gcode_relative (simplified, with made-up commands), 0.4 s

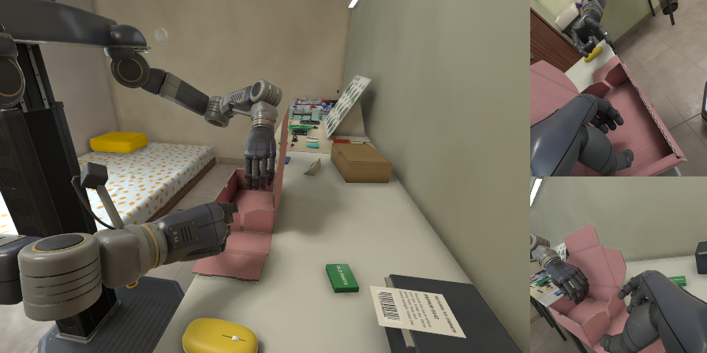R 475 -198 894, -11 89 -45, 94 24 26, 40, tips 15 8 125, 15 84 125, 6 43 73, -10 40 65, -22 39 59. L 500 47 859, -1 4 -100, -5 100 4, 40, tips 15 -19 124, 21 -74 125, 4 -74 125, -12 -75 121, -28 -77 109. Base. Camera 636 -590 1149, -15 91 -39, 99 17 1

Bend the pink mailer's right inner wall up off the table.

T1 G91 G1 X-48.2 Y-61.1 Z-34.5 A-13.7 B-7.0 C6.1 S41.2
T1 M100 (thumb) 0.1 -1.2 0.1
T1 M100 (index) 0.1 2.3 0.1
T2 G91 G1 X-1.2 Y-2.2 Z-40.3 A0.4 B-0.2 C0.0 S39.7
